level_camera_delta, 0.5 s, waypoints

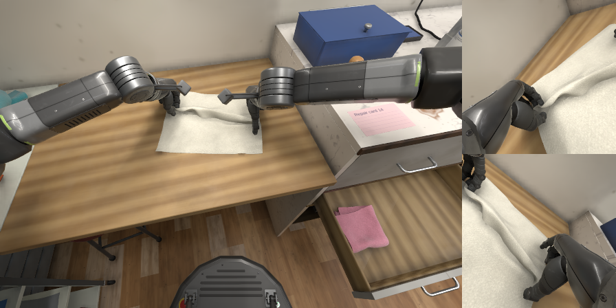R 63 446 430, -1 100 5, -11 -5 99, 66, tips 14 -9 122, 15 100 125, 6 44 74, -10 40 66, -21 39 60. L -178 446 460, 0 100 6, -10 6 -99, 17, tips 15 -34 124, 21 -63 125, 4 -69 125, -12 -62 122, -28 -64 109. Base. Head 0 48. Camera 1261, 0 84 55, 100 0 0

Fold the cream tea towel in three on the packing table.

R501499499500500500478t501518502i500487500m500499500r501500500l500500500 L499499500499500500510t500508501i500494501m500498501r500493500l500493500 B500500500
